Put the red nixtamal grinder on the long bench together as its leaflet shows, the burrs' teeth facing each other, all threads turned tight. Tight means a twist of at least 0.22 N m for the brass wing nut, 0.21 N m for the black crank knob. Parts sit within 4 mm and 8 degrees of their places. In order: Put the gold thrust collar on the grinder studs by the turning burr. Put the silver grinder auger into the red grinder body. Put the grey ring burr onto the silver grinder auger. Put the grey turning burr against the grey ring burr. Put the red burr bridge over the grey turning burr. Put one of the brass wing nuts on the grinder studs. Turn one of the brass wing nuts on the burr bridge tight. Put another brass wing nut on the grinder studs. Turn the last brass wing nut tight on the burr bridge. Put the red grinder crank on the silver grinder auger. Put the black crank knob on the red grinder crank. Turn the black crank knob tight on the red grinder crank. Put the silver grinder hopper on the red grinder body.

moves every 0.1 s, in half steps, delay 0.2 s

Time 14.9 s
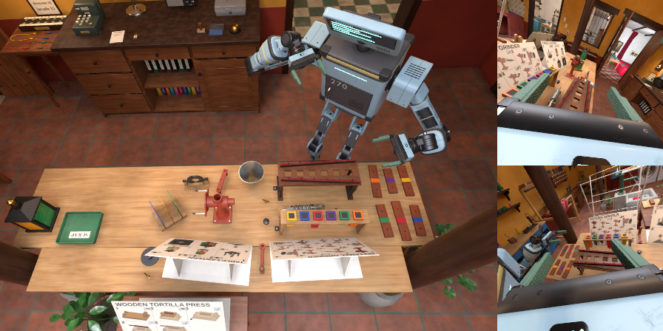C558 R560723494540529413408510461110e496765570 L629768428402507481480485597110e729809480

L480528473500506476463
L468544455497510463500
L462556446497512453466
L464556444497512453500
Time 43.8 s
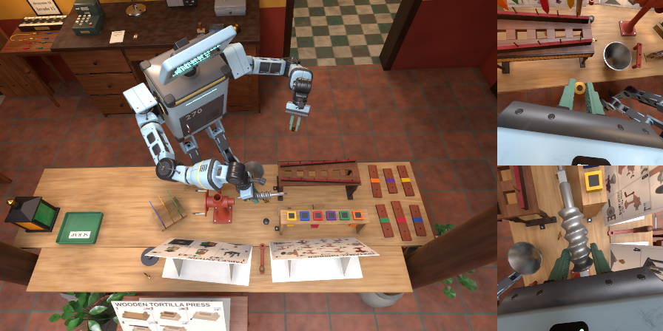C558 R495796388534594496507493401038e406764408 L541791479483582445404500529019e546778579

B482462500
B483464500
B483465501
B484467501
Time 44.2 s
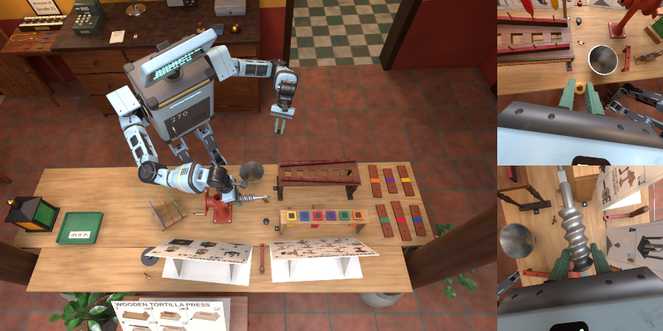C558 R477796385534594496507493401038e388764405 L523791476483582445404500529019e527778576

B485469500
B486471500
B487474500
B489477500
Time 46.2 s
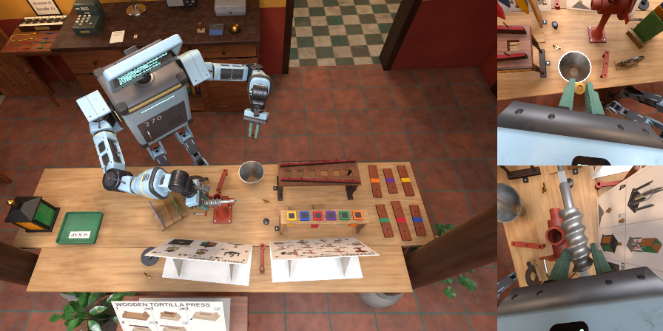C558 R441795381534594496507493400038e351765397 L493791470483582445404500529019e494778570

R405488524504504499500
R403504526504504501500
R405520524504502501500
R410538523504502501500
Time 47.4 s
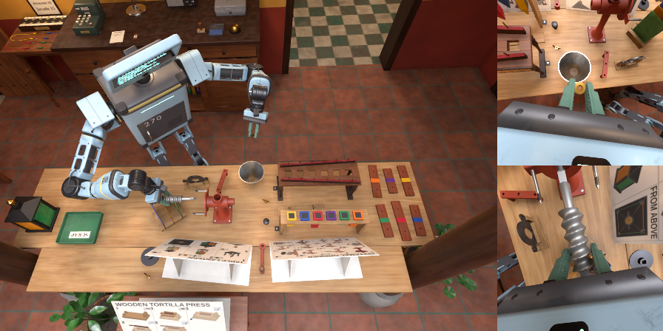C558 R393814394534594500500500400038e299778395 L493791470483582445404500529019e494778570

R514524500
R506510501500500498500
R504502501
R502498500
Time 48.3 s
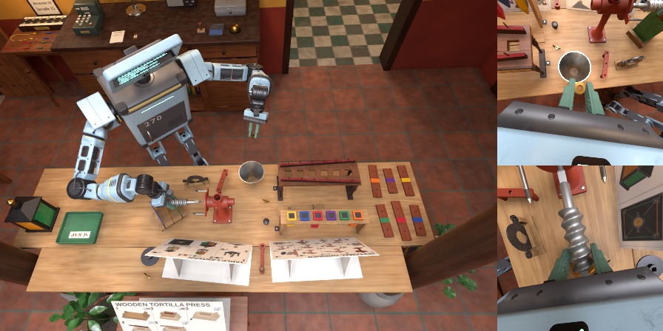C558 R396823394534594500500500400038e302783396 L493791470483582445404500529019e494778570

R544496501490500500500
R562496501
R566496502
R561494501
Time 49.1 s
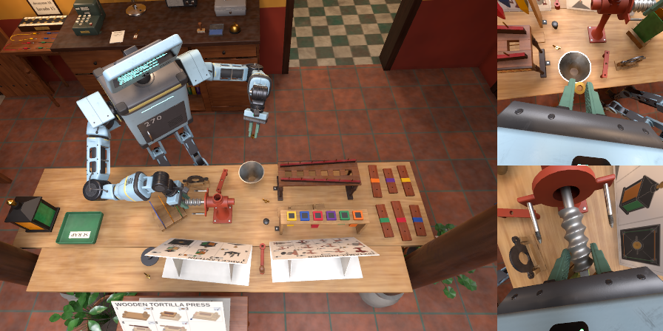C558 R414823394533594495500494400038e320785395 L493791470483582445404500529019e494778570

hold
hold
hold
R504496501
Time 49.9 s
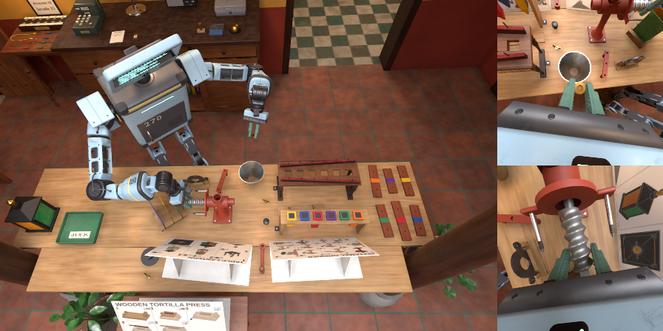C558 R417823394533594494499493400038e323785396 L493791470483582445404500529019e494778570

R510496500
R510494500
R510494501
R512496502
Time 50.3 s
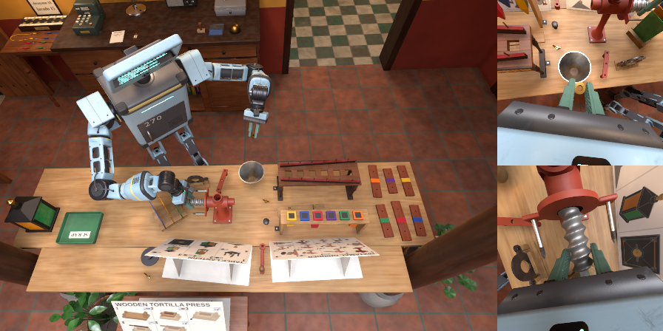C558 R420823394533594493500493400038e326785396 L493791470483582445404500529019e494778570

R512496500
R512496500
R510496501
R510496501
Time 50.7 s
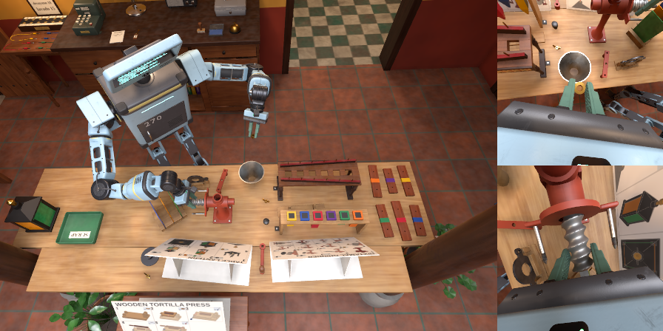C558 R422823394533594493500493400038e328785396 L493791470483582445404500529019e494778570

R510494500
R510496500
R512496502
R512496502
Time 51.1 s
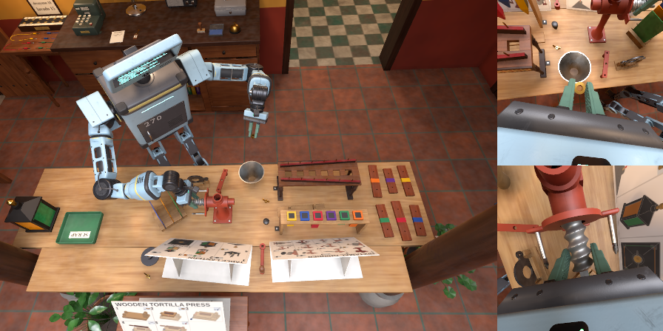C558 R425823394533594493500493400038e331785396 L493791470483582445404500529019e494778570

R510494501
R510496500
R512496500
R512496502
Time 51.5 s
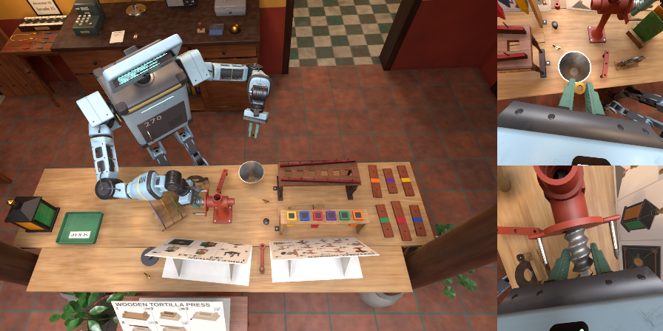C558 R427823394533594493500493400038e333785397 L493791470483582445404500529019e494778570

R510494501
R510494501
R510496500
R510496500
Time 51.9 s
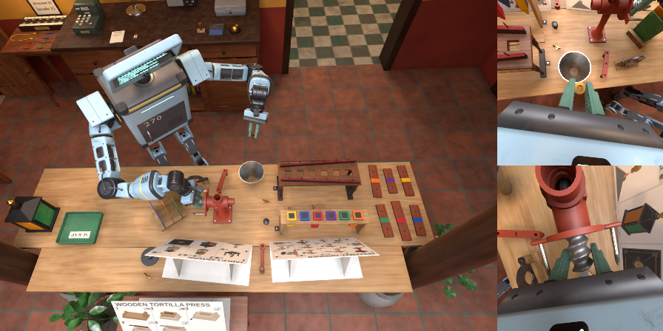C558 R429823394533594493500493400038e335784397 L493791470483582445404500529019e494778570

R510496501
R512496502
R510496501
R506496501
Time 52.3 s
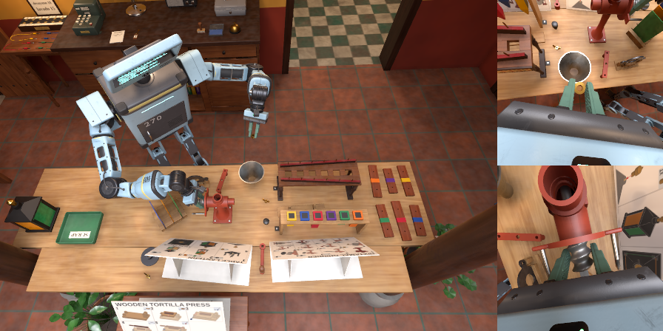C558 R432823394533594493500493400038e338784398 L493791470483582445404500529019e494778570

R502496500
hold
hold
R500498500500500500510
hold
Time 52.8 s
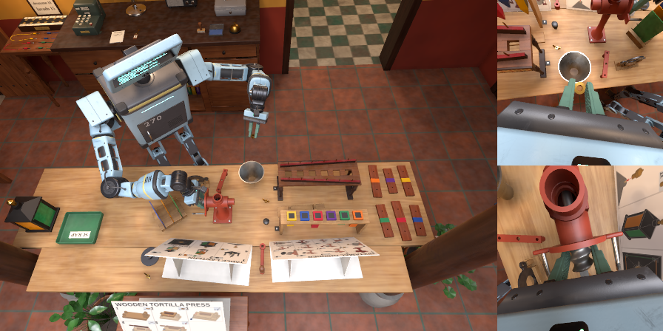C558 R433823394533594493500493400038e339784398 L493791470483582445404500529019e494778570

hold
hold
R498502500
R484502502
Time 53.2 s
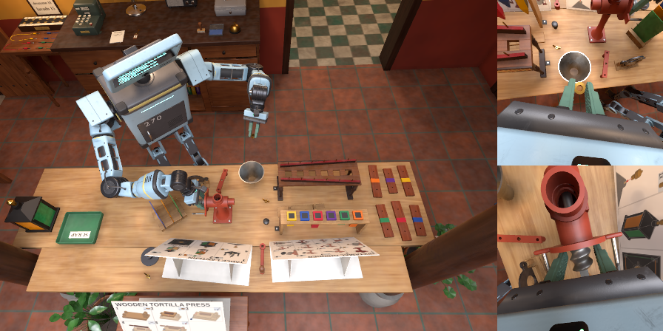C558 R433822394533594493500493400048e339784398 L493791470483582445404500529019e494778570

R467500501
R458500500
R456500499
R462500498
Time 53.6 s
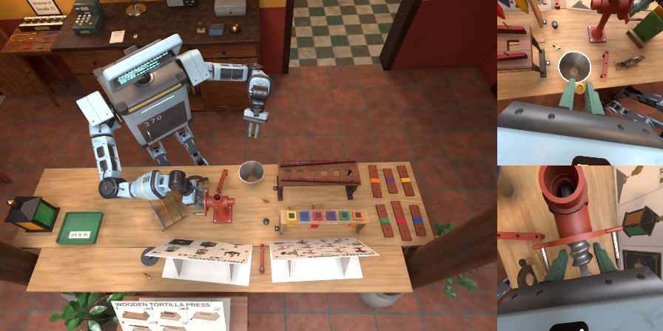C558 R430823394533594493500493400048e336784397 L493791470483582445404500529019e494778570

R474500498
R488500500500500500500
hold
R500500500
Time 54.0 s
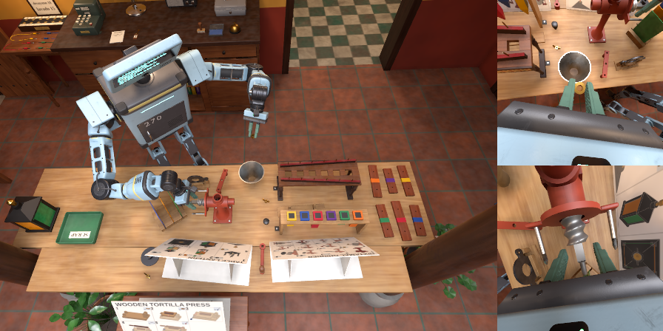C558 R422823394533594493500493400048e328785396 L493791470483582445404500529019e494778570

R500500498500500500460
R500500498500500500460
R500500500500500500460
R500500500500500500469
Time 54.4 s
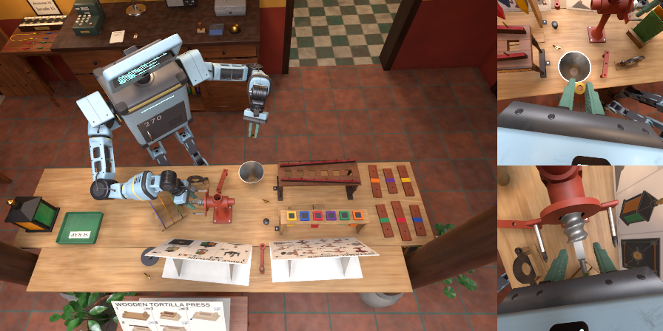C558 R421823394533594493500493400046e328785396 L493791470483582445404500529019e494778570

hold
hold
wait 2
R502500500
R506500501
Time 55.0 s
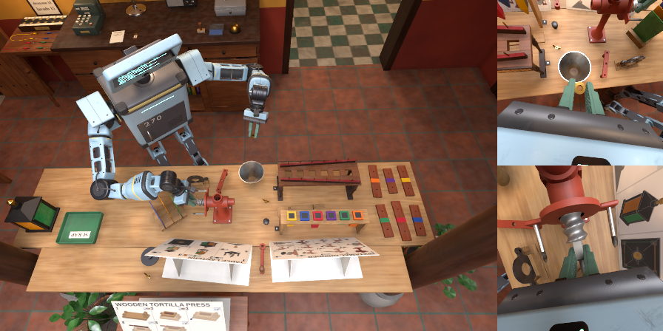C558 R421823394533594493500493400014e328785396 L493791470483582445404500529019e494778570

R510500500
R514500500
R514498500
R512498502
R512498500
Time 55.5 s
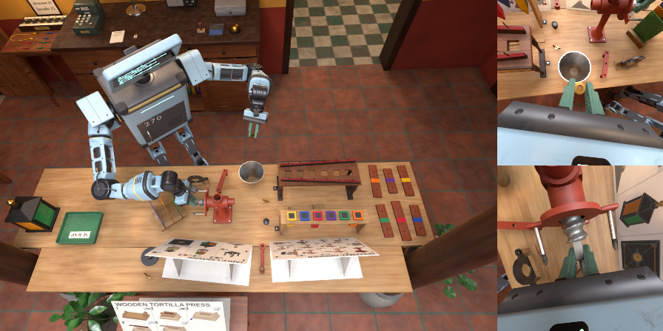C558 R423823394533594493500493400014e329785396 L493791470483582445404500529019e494778570

R512498500
R512498500
R512498500
R510498500
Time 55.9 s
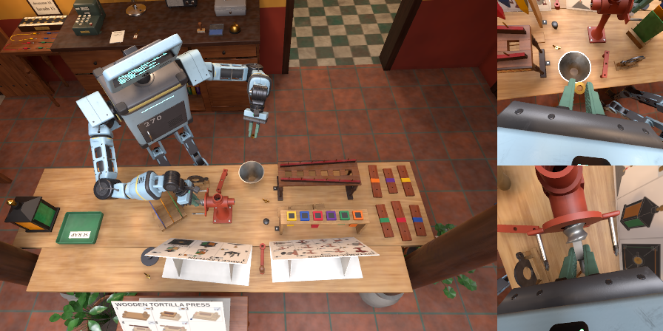C558 R425823394533594493500493400014e332785397 L493791470483582445404500529019e494778570

R510498501
R510498500
R512498500
R512498500
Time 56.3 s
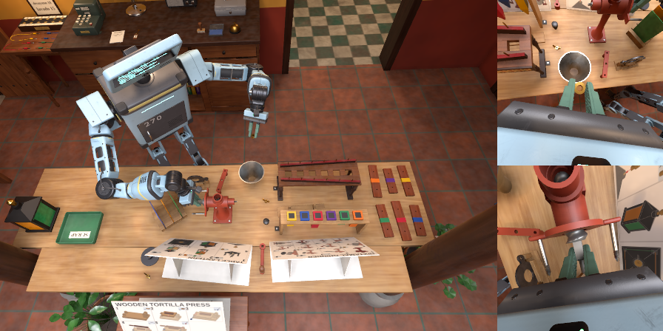C558 R428823394533594493500493400014e334785397 L493791470483582445404500529019e494778570

R510498501
R510498500
R512500500
R512500500
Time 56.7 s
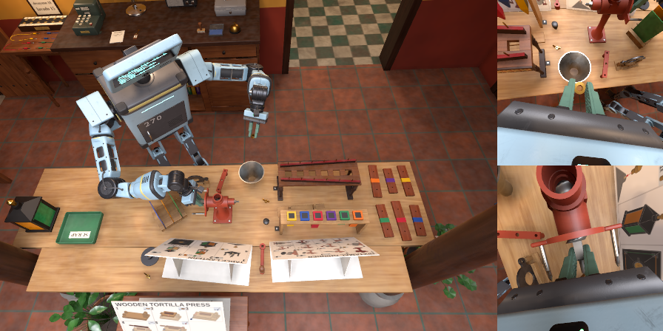C558 R430823394533594493500493400014e336784397 L493791470483582445404500529019e494778570

R510498500
R508498501
hold
hold
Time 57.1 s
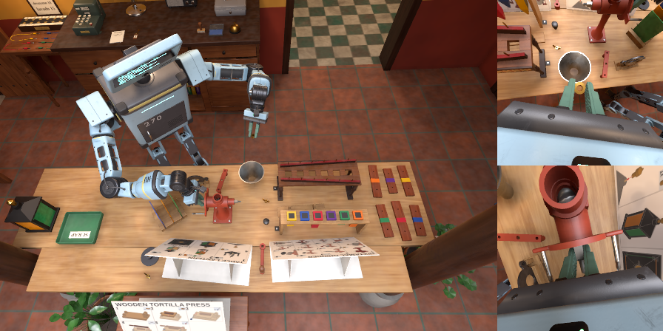C558 R432823394533594493500493400014e339784398 L493791470483582445404500529019e494778570

hold
R502500500500500498518
hold
hold
hold
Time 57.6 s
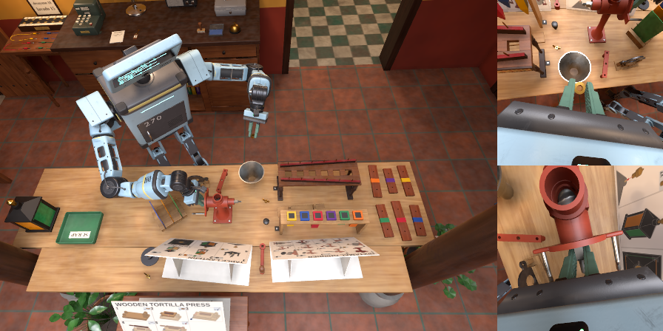C558 R433823394533594493500493400014e339784398 L493791470483582445404500529019e494778570

R500500500
hold
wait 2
R491480503500500502500
R483458506
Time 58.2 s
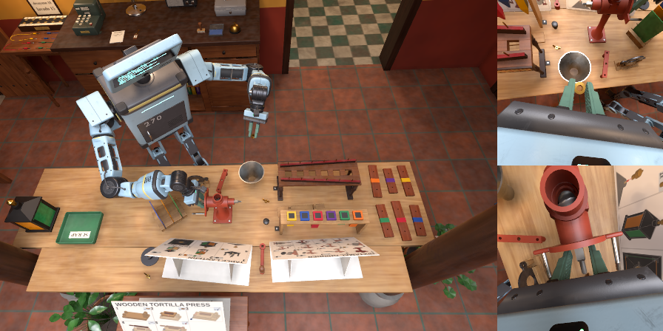C558 R433823394533594493500493400032e339784398 L493791470483582445404500529019e494778570

R476436509
R471430520
R460452549502496500500
R450484577504494501500
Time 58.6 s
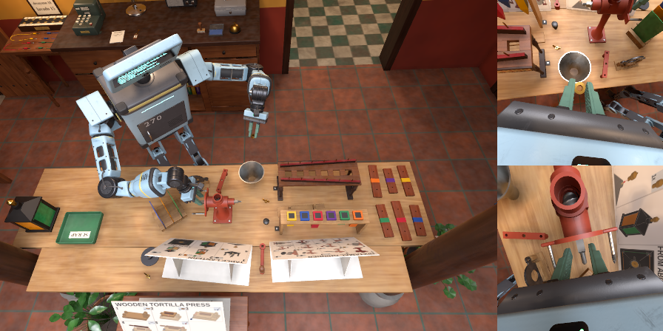C558 R430815395533594493500493400032e337781396 L493791470483582445404500529019e494778570

R446508593504494501500
R447514597504494501500
R449518597506494501500
R449520595506494499500
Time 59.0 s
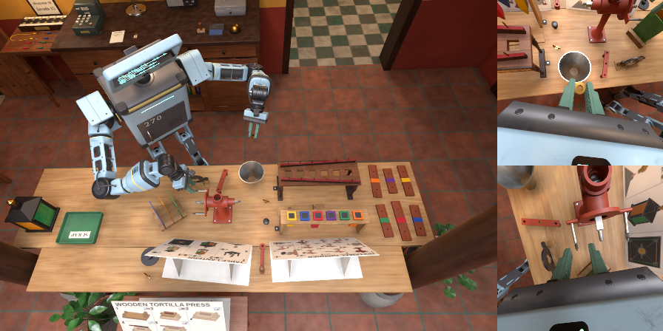C558 R420809410533594496503494400032e331781395 L493791470483582445404500529019e494778570

R450522594506492499500
R455526586
R470538562504496501500
R488550537
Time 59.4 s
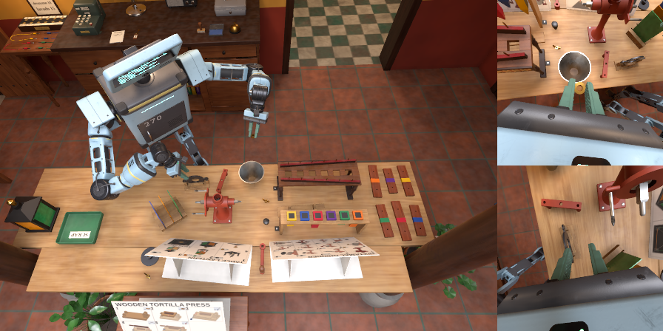C558 R409813431534594501508498400032e326787397 L493791470483582445404500529019e494778570

R498546516502498500500
R503534505
R502520500
R502510500
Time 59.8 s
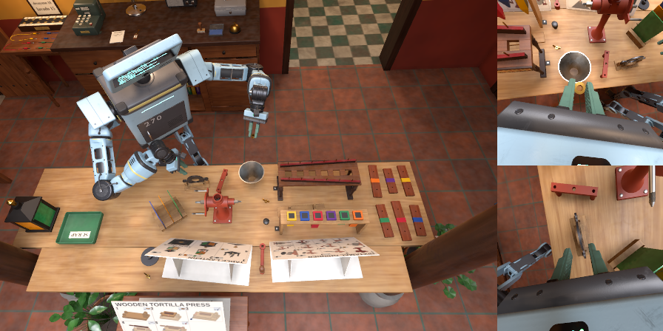C558 R406822440534594503510500400032e324793400 L493791470483582445404500529019e494778570

hold
hold
hold
R504520501
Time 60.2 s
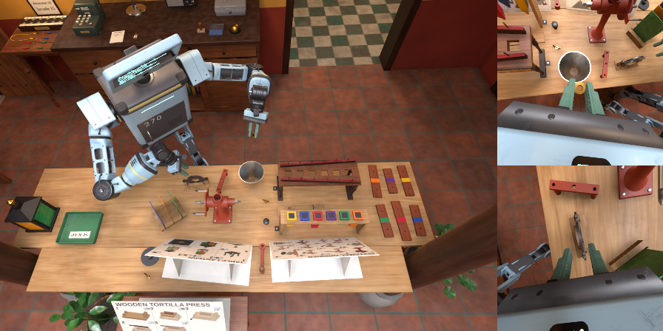C558 R406825440534594503510500401032e324795401 L493791470483582445404500529019e494778570

R510542501
R512554502
R514552502
R512546502
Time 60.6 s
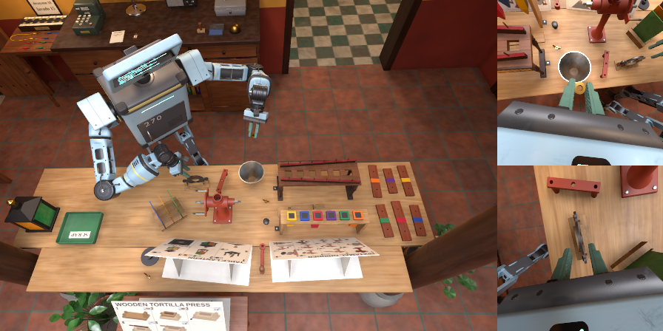C558 R407830440534594503510500401032e323796402 L493791470483582445404500529019e494778570

R508538501
R506532501
R504528501
R502516500502500500500
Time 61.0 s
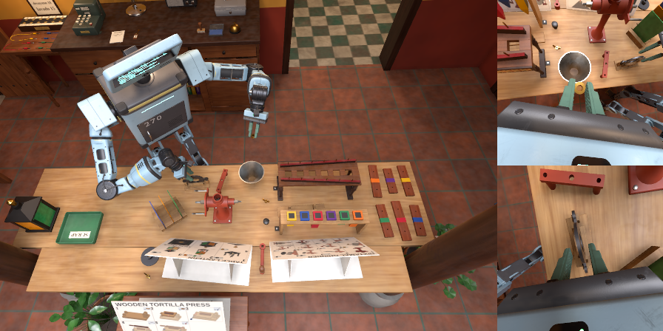C558 R409840440534594503510500401032e323800405 L493791470483582445404500529019e494778570

hold
hold
R500500500500500500468
hold
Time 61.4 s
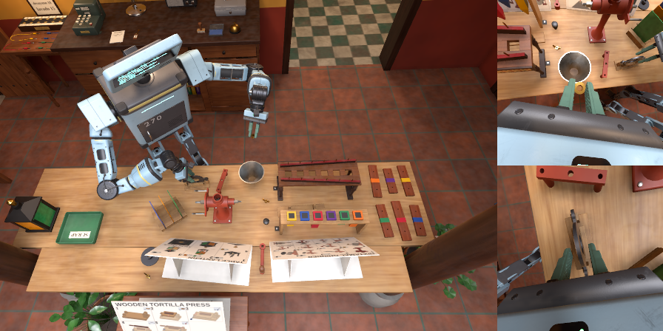C558 R410843440533594504510501401032e323802405 L493791470483582445404500529019e494778570

hold
hold
hold
hold
